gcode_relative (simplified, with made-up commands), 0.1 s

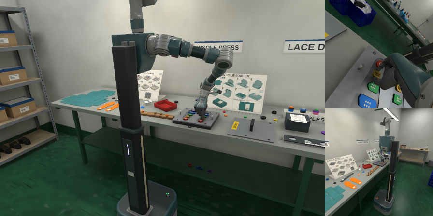R 268 -337 38, 0 0 -100, -100 -2 0, 11, tips 14 29 124, 15 64 125, 7 45 63, -10 43 56, -22 42 51. Base. Camera -964 -734 603, 81 47 -35, 49 -87 -4

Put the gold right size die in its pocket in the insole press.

G91 G1 X-0.1 Y0.1 Z2.9 A0.0 B0.0 C0.0 S11.6
